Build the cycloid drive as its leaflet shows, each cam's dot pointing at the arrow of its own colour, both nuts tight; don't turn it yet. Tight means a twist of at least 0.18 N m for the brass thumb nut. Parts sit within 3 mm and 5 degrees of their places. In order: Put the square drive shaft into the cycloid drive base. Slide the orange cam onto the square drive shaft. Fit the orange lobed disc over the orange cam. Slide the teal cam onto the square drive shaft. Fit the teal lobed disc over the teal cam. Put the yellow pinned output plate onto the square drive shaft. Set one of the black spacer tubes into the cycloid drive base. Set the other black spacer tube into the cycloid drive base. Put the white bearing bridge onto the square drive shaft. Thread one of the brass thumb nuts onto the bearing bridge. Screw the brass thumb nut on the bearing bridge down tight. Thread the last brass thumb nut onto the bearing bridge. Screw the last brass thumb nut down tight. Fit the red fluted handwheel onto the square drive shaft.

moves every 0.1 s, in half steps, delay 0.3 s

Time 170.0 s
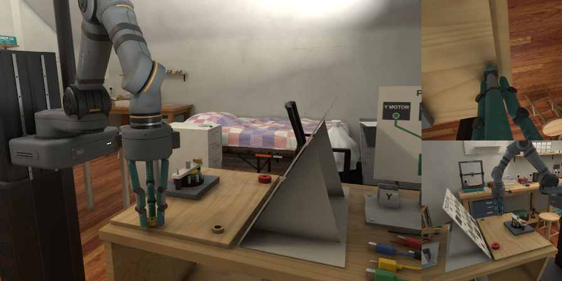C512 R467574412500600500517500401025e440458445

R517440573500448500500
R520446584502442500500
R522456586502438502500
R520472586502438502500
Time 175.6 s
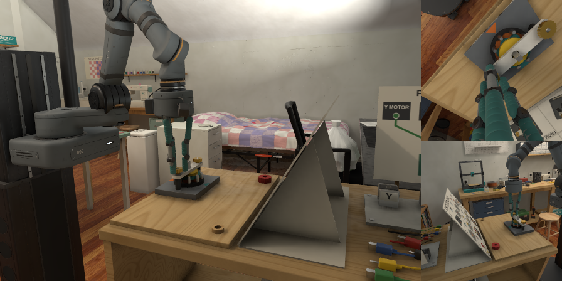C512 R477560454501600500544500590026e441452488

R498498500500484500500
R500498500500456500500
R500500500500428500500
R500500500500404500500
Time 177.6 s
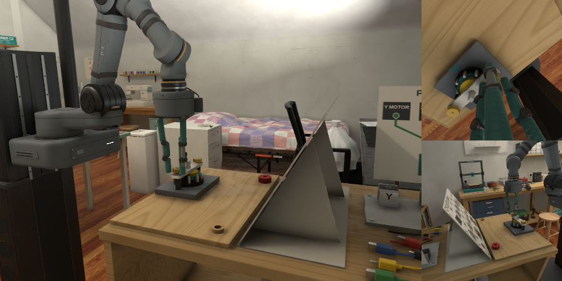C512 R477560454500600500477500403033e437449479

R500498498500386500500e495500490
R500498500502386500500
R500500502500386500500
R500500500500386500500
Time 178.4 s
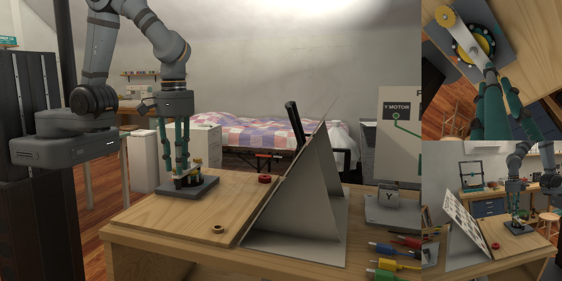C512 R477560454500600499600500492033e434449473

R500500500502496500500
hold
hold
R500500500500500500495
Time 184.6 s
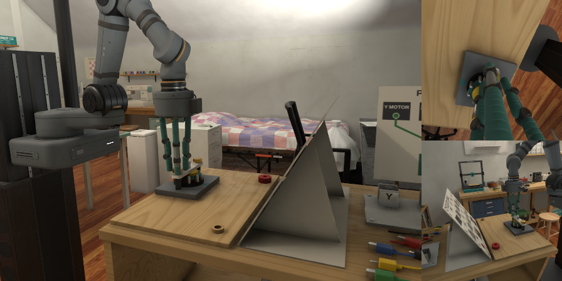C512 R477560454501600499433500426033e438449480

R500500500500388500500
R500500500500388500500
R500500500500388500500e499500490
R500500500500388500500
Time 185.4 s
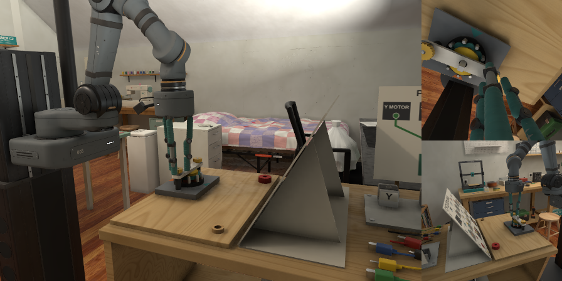C512 R477560455501600499584499445033e435449474

R500500502500444500489
R500500500500476500500
hold
R500500500500500500500
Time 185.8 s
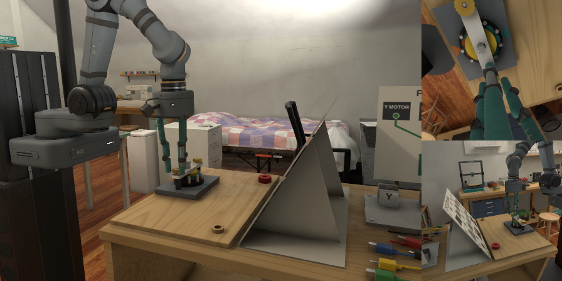C512 R477560454501600500599499512033e434449472

hold
R500500500500500500495
R500500500500516500500
R500500500500544500500
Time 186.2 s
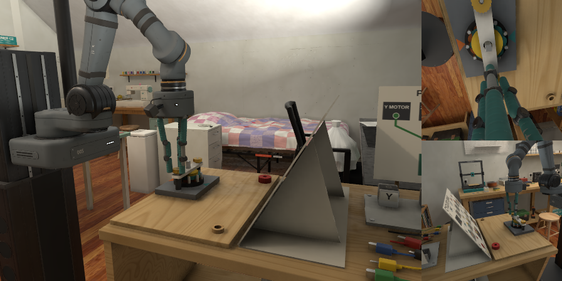C512 R477560454501600500598500518025e434449472

R500500500500572500500
R500500500500596500500
R500500500502608500500
R500500500502612500500
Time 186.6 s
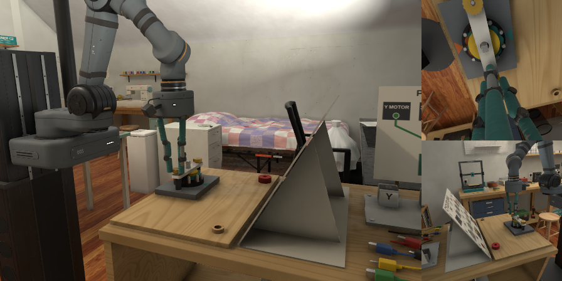C512 R477560454501600500600499495025e435449473

R500500500500612500500
R500500500500612500500
R500500500500612500500
R500500500500612500500
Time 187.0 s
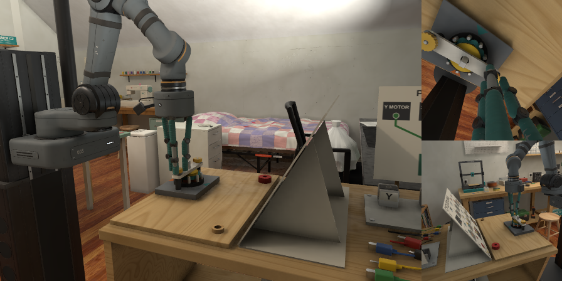C512 R477560454500600500564500423025e436449476

R500500500500612500500
R500500502502612500500
R500500502502612500500
R502500502500612500500
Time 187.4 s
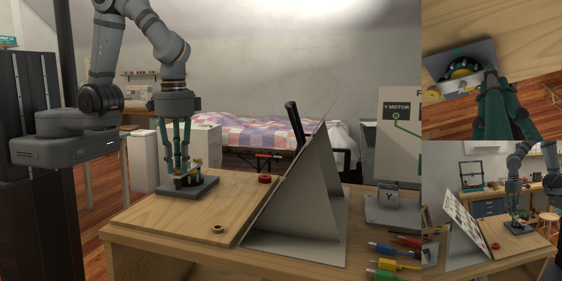C512 R477560454500600500483500401025e438449479

R502500502500612500500
R502500502500612500500
R502500502500612500500
R502500502500612500500
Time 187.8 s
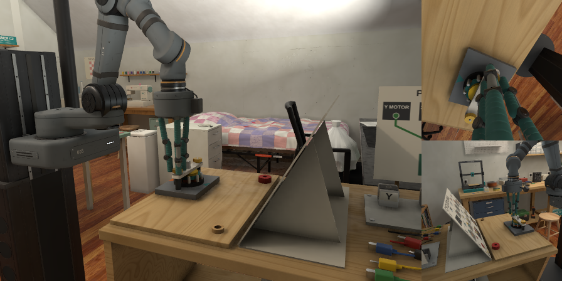C512 R477560454500600500414500448025e439450481

R502500502500612500500
R502500502500612500500
R504500502500612500500
R504500500500612500500
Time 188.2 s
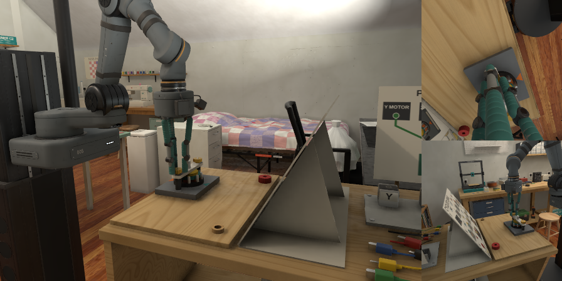C512 R477560454500600500405500532025e440450484

R504500500500612500500
R504500500500612498500
R504500500500612498500
R504500500500612500500
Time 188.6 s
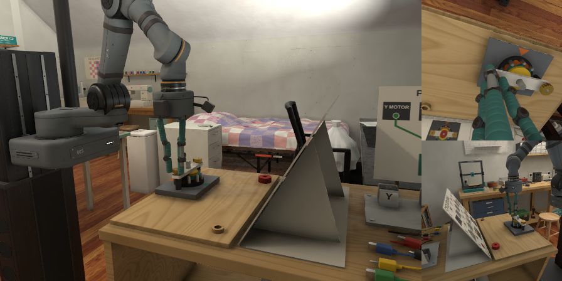C512 R477560454500600500463500593025e441451486

R504500500500602500500
R504500500500582500500
R502500500500556500500
R502500500500524500500
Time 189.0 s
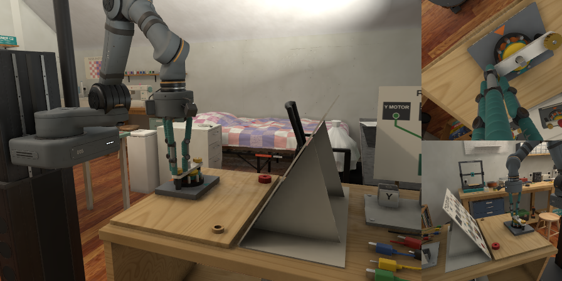C512 R477560454500600500545500589025e442452487

hold
R502500500500500500500
hold
hold
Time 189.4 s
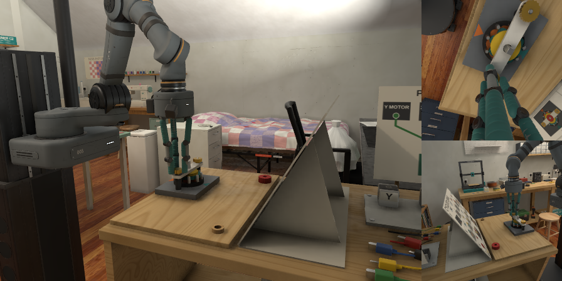C512 R477560454500600500573500569025e442452488

hold
R502500500500500500510
R502500500500500500508
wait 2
R500500500500484500500
R500500500500456500500
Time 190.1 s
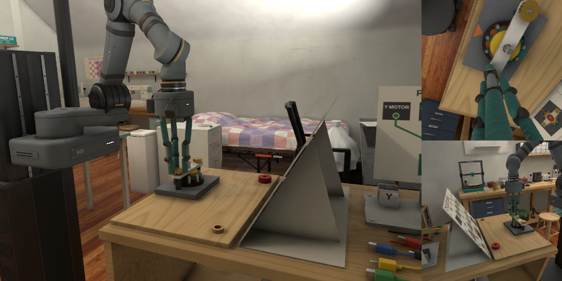C512 R477560454500600500573500569032e442452488

R500500500500428500500
R500500500500404500500
R500500500500392500500
R500500498500388498500
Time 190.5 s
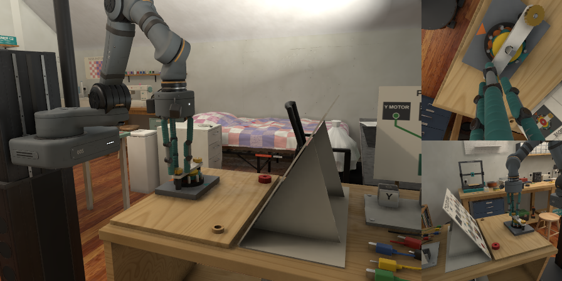C512 R477560454500600500555500584033e442452487

R500500498500388498500
R500500500500388500500
R498500502500388500500
R500500500500388500500
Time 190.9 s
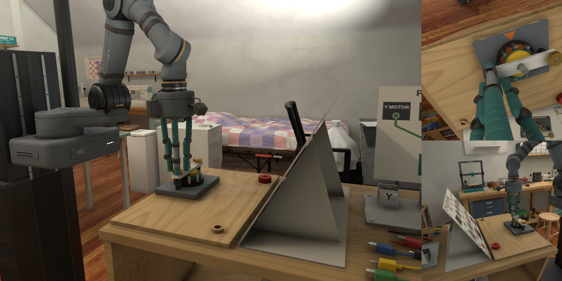C512 R477560454501600500476500597033e441451486

R500500500500388500500e498500496
R500500498500388500500
R500500500500388500500
R500500500500386500500
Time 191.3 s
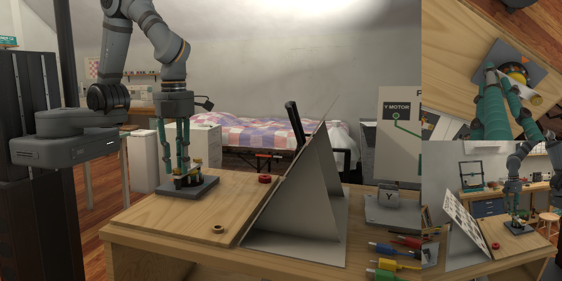C512 R477560454500600500411500545033e440451484

R500500500500388500500
R500500500502388500500
R500500500502388500500
R498500498500388500500
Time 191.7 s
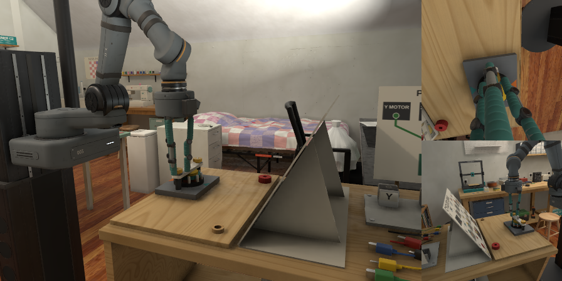C512 R477560454500600499408500460033e439450482

R498500500500388500500
R500500500500388500500
R500500500502388500500
R500500500502388500500
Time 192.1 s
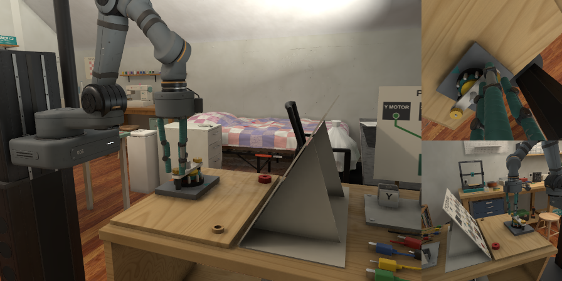C512 R477560454500600499471499404033e438449479

R500500500500388500500
R500500500500388500500
R500500500500388500500
R500500500500388500500
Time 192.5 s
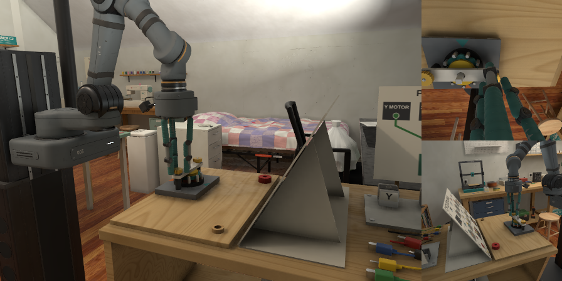C512 R477560454500600500554500416033e436449476

R500500500500400500500
R500500500502418500500
R502500500502444500489
R500500498500476498500
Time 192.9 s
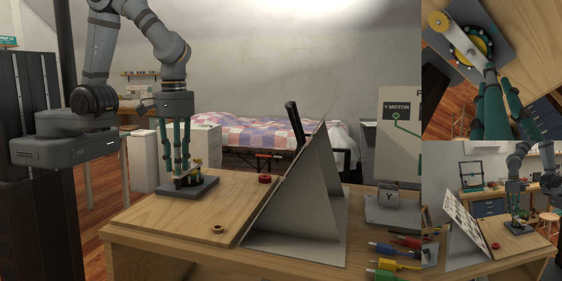C512 R477560454500600499599500485033e435449473

R500500500
R502500500500500500500
hold
R502500500500500500495
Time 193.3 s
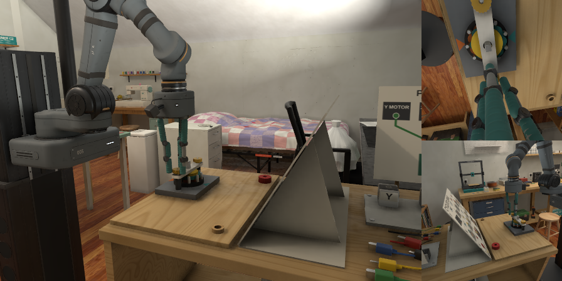C512 R477560454501600500598499519025e434449471

R502500500500516498500
R502500500500544498500
R502500500500572500500e507500517
R502500500500596500500
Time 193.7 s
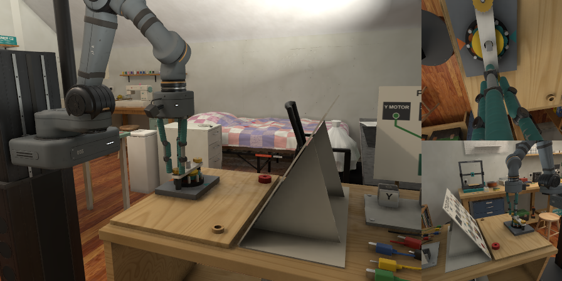C512 R477560454500600500598500518025e434449471

R502500500500610500500
R502500500500612500500
R502500500500612500500
R502500500500612500500
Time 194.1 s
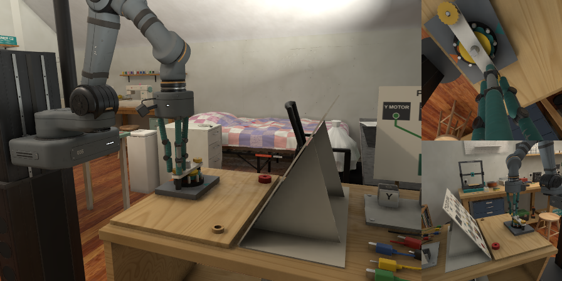C512 R477560454500600500591500458025e435449475

R502500500500612500500
R502500500500612500500
R502500500500612500500
R502500500500612500500
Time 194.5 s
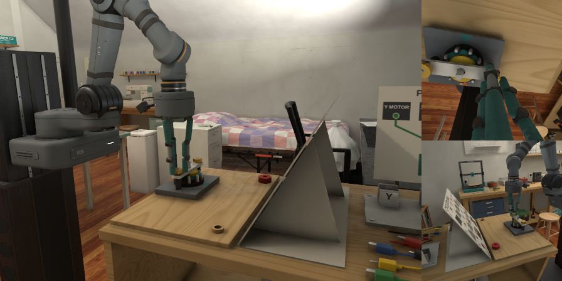C512 R477560454500600500528500404025e437449478

R500500500500612500500
R500500500500612498500
R500500500500612500500
R500500500500614500500
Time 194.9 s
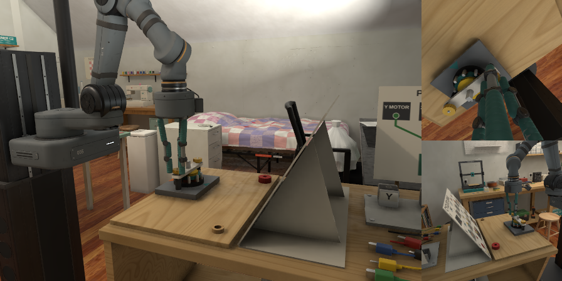C512 R477560454500600500445500417025e439450480

R500500500500612500500
R500500500500612500500
R500500500500612500500
R500500502500612500500
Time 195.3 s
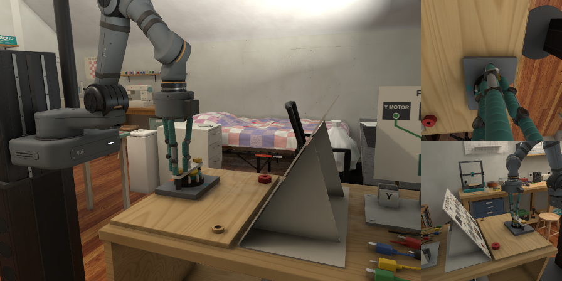C512 R477560454500600500401500488025e440450483

R502500502500612500500
R502500502500612500500
R502500502500612500500
R502500502500612500500
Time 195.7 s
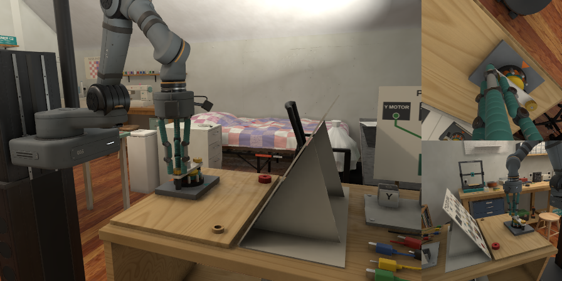C512 R477560454500600500426500568025e441451485

R502500502502612500500
R502500502502612500500
R502500502500602500500
R502500502500584500500
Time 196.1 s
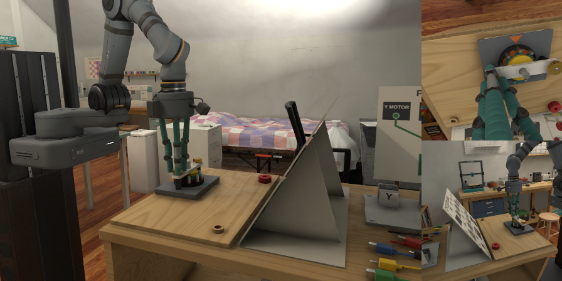C512 R477560454500600500504500600025e441452487

R504500502500556500500
R504500502500524500500
hold
hold
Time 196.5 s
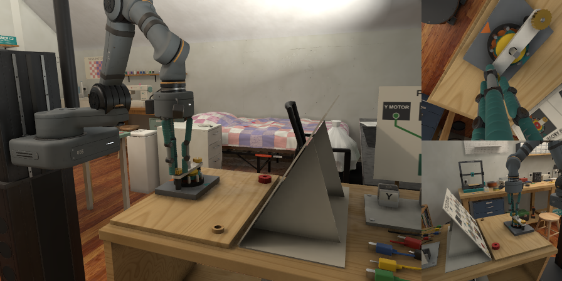C512 R477560454500600500568500574025e442453488

R504500502500500500510
R504500502500500500508
hold
R500500500
